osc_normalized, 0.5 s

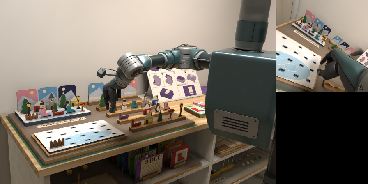R 540 -50 928, 4 -1 -100, 91 -42 4, 7, tips 15 31 124, 15 63 126, 6 43 74, -10 40 66, -22 40 59. Base. Camera -88 752 1280, 51 -82 -27, -84 -54 6

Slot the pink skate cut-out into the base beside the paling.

[-0.134, -0.750, -0.002, 0.015, 0.031, 0.032, 0.85, 0.000, 0.000, 0.000, 0.000, 0.000, 0.000, 0.000, 0.000, 0.000, 0.000, 0.000, 0.000, 0.005, -0.006, -0.001, 0.000, 0.000, 0.000]
